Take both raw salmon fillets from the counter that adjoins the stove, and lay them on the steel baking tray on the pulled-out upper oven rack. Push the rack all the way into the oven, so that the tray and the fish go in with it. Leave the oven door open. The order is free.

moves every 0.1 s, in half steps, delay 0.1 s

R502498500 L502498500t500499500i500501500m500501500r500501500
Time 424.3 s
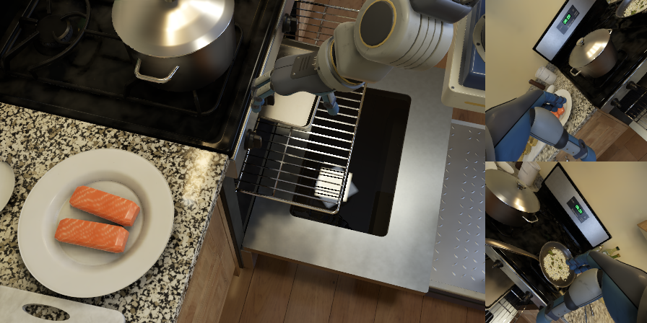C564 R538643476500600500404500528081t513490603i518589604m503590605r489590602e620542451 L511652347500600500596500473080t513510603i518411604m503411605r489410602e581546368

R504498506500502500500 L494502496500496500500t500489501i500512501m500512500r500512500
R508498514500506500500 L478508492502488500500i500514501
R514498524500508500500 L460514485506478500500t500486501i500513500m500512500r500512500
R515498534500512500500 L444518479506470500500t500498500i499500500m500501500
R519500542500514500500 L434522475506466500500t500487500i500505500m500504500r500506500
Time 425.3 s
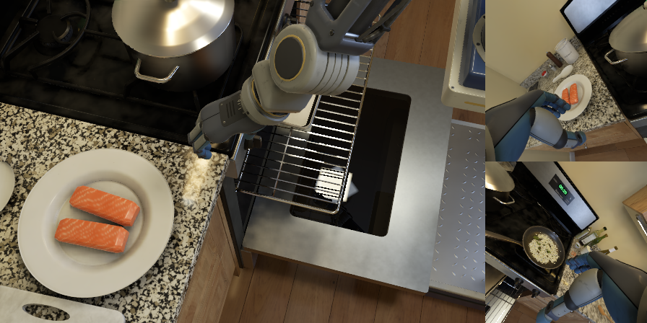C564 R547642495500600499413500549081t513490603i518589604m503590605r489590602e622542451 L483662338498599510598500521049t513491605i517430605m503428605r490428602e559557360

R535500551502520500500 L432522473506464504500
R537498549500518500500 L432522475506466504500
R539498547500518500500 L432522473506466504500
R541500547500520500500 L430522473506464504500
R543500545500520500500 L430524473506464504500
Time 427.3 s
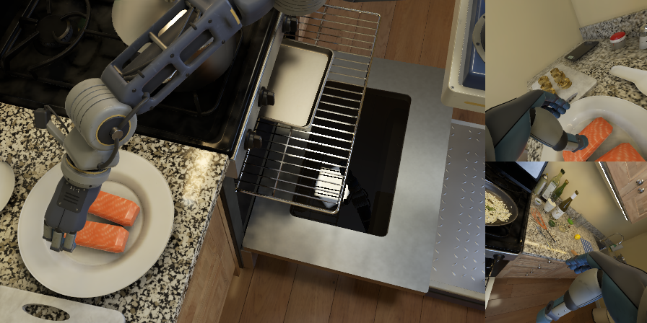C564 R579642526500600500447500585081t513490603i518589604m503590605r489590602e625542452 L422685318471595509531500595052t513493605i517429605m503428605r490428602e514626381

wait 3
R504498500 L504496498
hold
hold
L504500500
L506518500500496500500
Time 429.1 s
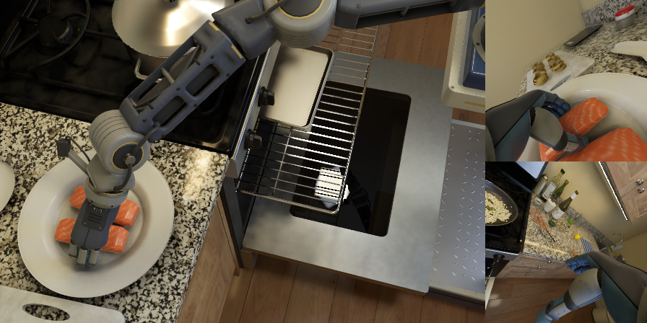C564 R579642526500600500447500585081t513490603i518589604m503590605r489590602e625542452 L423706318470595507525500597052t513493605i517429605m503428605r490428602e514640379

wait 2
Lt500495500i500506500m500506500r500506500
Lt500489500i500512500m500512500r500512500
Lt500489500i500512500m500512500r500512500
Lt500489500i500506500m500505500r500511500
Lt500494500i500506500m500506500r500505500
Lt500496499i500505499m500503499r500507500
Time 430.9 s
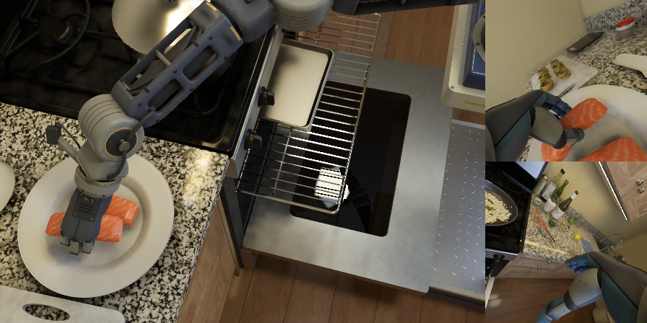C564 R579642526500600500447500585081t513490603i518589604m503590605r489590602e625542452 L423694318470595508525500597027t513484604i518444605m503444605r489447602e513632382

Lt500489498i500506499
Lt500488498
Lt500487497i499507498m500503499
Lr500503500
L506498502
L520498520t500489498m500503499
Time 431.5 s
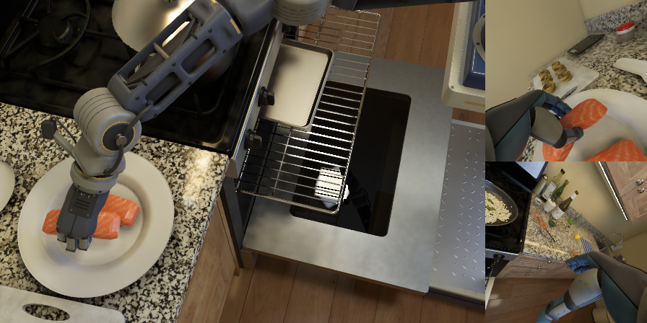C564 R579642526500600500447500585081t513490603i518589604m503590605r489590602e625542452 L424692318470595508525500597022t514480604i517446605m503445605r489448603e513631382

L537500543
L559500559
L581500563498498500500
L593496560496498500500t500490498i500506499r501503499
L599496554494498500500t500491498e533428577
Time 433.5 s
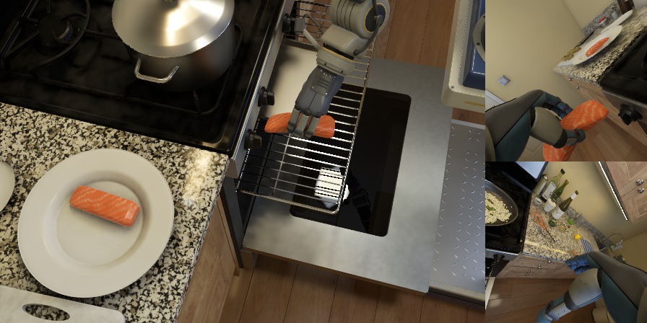C564 R579642526500600500447500585081t513490603i518589604m503590605r489590602e625542452 L516704370474595484540526588027t514485605i518445606m503446605r489450603e536589424

L553564573492524504500
L545568573494526506500
L539570575496528506500
L533572575496532508500
L529574574496534510500
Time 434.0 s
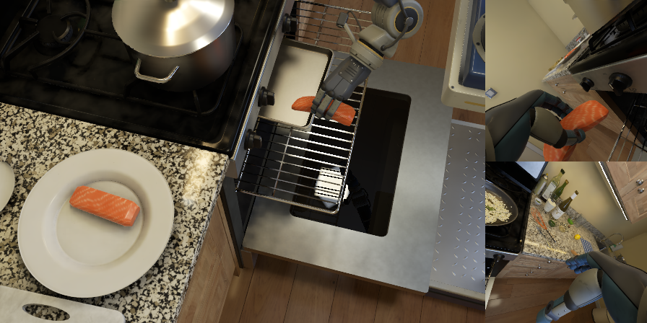C564 R579642526500600500447500585081t513490603i518589604m503590605r489590602e625542452 L529725392464592485561535572026t513485605i518445606m503446606r489450603e544621450

L523576574498536510500
L517576574500536510500
L513576574502536510500
L509576576502536510500
L505574576502536510500
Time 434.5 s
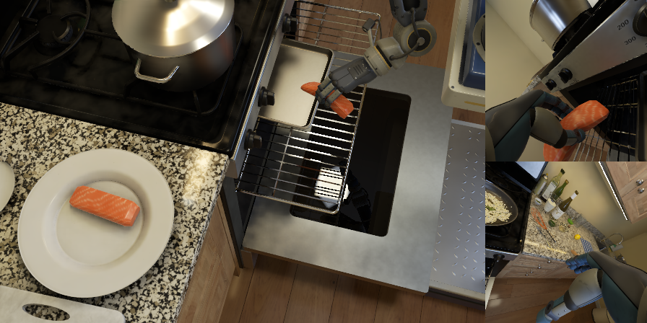C564 R579642526500600500447500585081t513490603i518589604m503590605r489590602e625542452 L533744411453588497576541550026t513485605i518445606m503446606r489450603e558643460

L501574576502536510500
L495572576502534508500
L489570578502532508500
L479566580502528506500
L471564578502524506500
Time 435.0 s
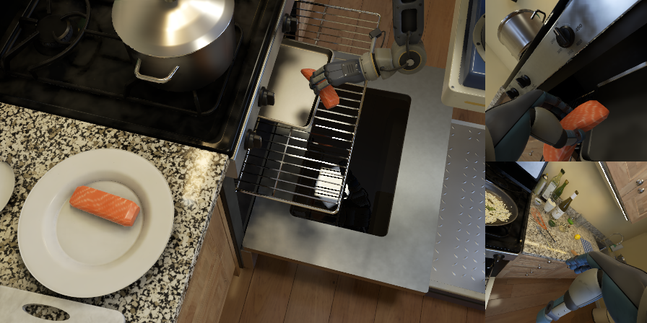C564 R579642526500600500447500585081t513490603i518589604m503590605r489590602e625542452 L530766435448584515584548524026t513485605i518446606m503446606r489450603e573665461

L461560575502520504500
L451554573502518502500
L439546567502512502500
L435538557
L439532543
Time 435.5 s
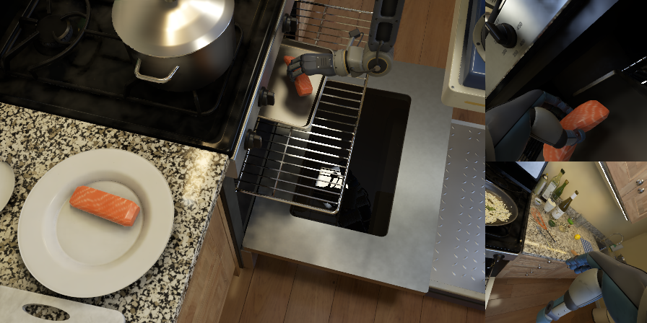C564 R579642526500600500447500585081t513490603i518589604m503590605r489590602e625542452 L518779453448582523585550513026t513485605i518446606m503446606r489450603e573675456

L450528529
L468526515500502500500e482528472
L484520506e480522474
L496510500e486512484
hold
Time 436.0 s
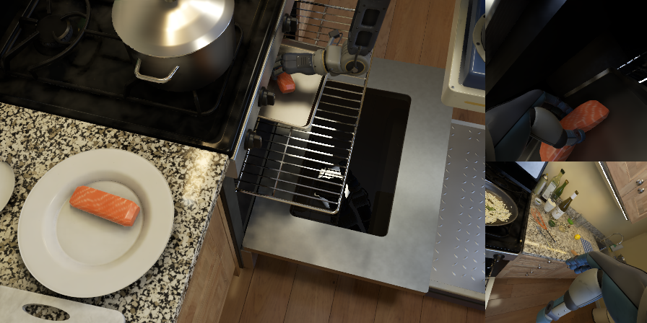C564 R579642526500600500447500585081t513490603i518589604m503590605r489590602e625542452 L508787459448582523586550513026t513485605i518446606m503446606r489450603e567683448

hold
L500498498
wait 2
L500498498e492502496
hold
L500498500
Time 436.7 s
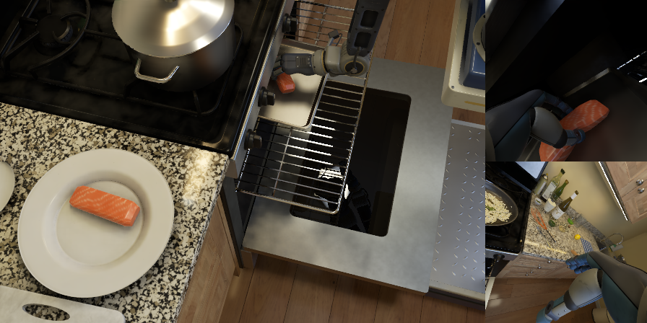C564 R579642526500600500447500585081t513490603i518589604m503590605r489590602e625542452 L508787459448582523586550513026t513485605i518446606m503446606r489451603e566683447

hold
hold
L500496500t499495500i500501500m500499500r501500500
L500492500t499500500i500494500m500493500r500491501
L502490498t499506500i500486500m500485500r501485500
L504486498t499507499i500485499m500485499r501483499
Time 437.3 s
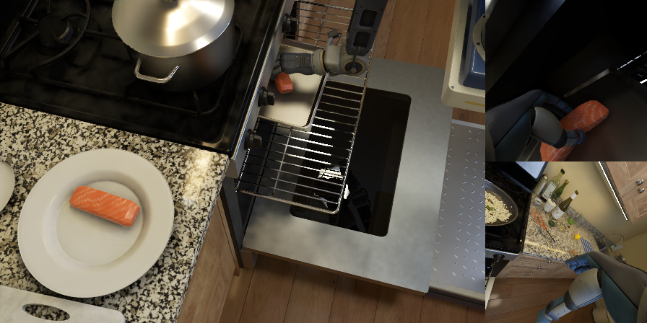C564 R579642526500600500447500585081t513490603i518589604m503590605r489590602e625542452 L508786459448582523586550513035t513487605i518439606m503439606r489442603e566682448

L512478496t500507499i500488499m500489499r501488499
L524470490t500504499i500494499r500491499
L550466475t500501500i500498500
L571464457500498500500
L575462441498494498500
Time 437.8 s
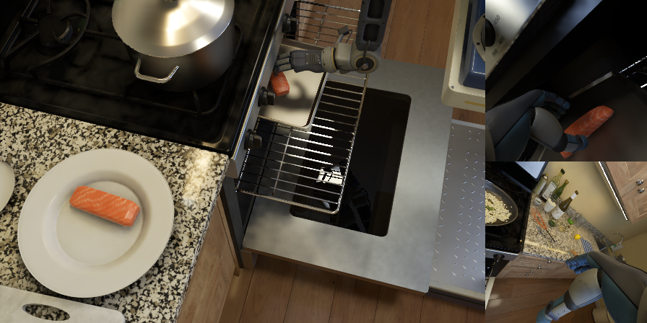C564 R579642526500600500447500585081t513490603i518589604m503590605r489590602e625542452 L517779453448583523586550513053t512493604i518428605m503428605r490428602e568674454

L567456429498490496500
L553450419496486492500
L537444413494482490500
L521438412494478488500
L513434412494474484500
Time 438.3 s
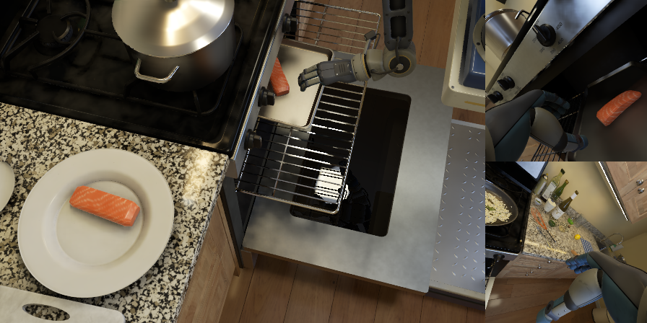C564 R579642526500600500447500585081t513490603i518589604m503590605r489590602e625542452 L530765431453587513587544523052t512493605i518428605m503428605r490428602e564662458

L507432412494470482500
L503430414494468482500
L501426416494468482500
L499426416494468482500
L495426418494468482500
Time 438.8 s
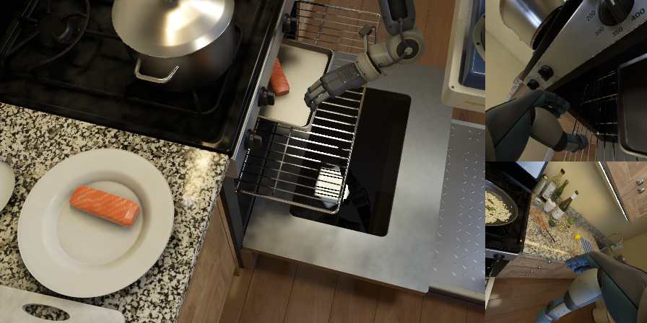C564 R579642526500600500447500585081t513490603i518589604m503590605r489590602e625542452 L530746408467594496583531546052t512493605i518428605m503428605r490428602e548641453

L491424418496466482500
L489422418498468484500
L485422420498468484500
L479422422500470486500
L475422422504472488500
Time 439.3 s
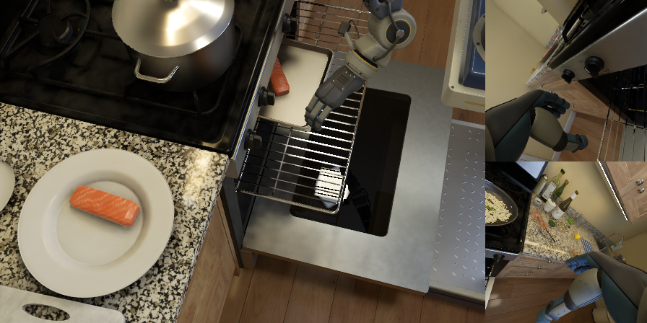C564 R579642526500600500447500585081t513490603i518589604m503590605r489590602e625542452 L527726386484598488569520569052t512493605i518428605m503428605r490428602e534613437

L469422423506474488500
L463420427506476492500
L455422433508480494500
L447424435508482496500
L437428439510484500500
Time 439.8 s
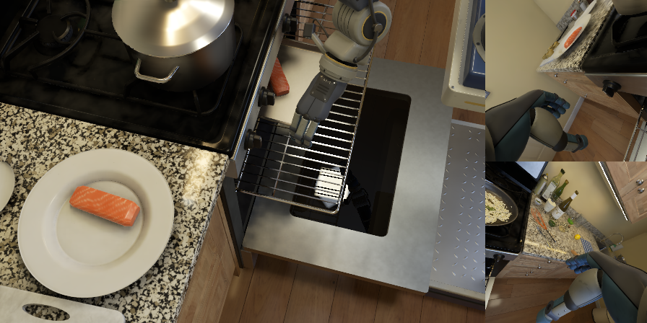C564 R579642526500600500447500585081t513490603i518589604m503590605r489590602e625542452 L515705367494600492554510583052t512493605i518428605m503428605r490428602e535584416

L429434445510486502500
L421442449510488504500
L413450453508488504500
L407460454508490504500
L403468458508492506500
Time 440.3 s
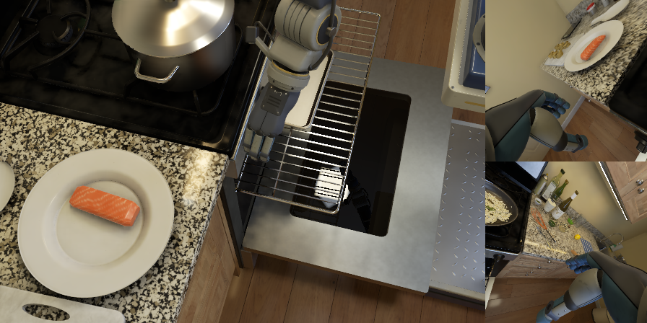C564 R579642526500600500447500585081t513490603i518589604m503590605r489590602e625542452 L495691355492600500545503589052t512493605i518428605m503428605r490428602e538576409

L401474458506492506500
L401480462504494504500
L399486464504496504500
L397490462502496504500
L397494462
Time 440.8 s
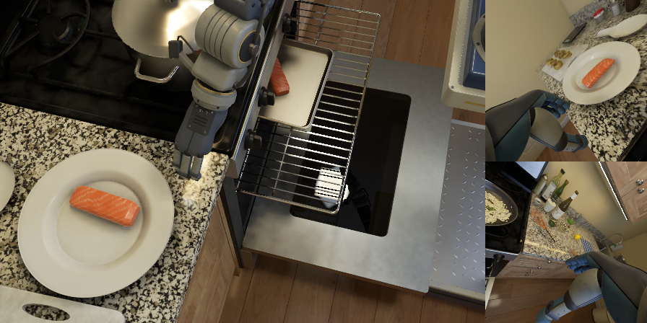C564 R579642526500600500447500585081t513490603i518589604m503590605r489590602e625542452 L467686345489599505540500592052t512493605i518428605m503428605r490428602e531588413

L397496464502498502500
L399498464502498502500
L401500466
L412500471
L426500475
